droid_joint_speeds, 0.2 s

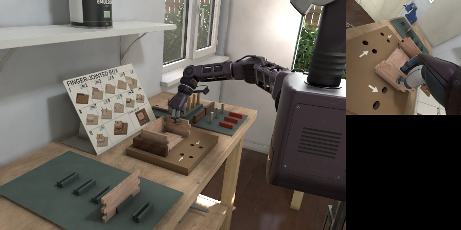R joints 93 69 -109 64 136 -70 -100, 484 -402 97, 13 -3 -99, 16 99 -1, 4, tips 13 30 104, 20 46 106, 6 46 105, -9 36 47, -18 35 43. Torso joints 710. Base. Camera 149 628 549, 30 -88 -37, -94 -34 5

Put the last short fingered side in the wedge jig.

[-0.12, -0.03, 0.08, -0.07, 0.19, -0.02, -0.11, 1.00, 0.006, -0.001, -0.004, 0.000, 0.000, 0.000, 0.000, 0.000, 0.000, -0.001, 0.006, -0.001, 0.000, 0.000, 0.000, 0.000, 0.000, 0.000, 0.00]
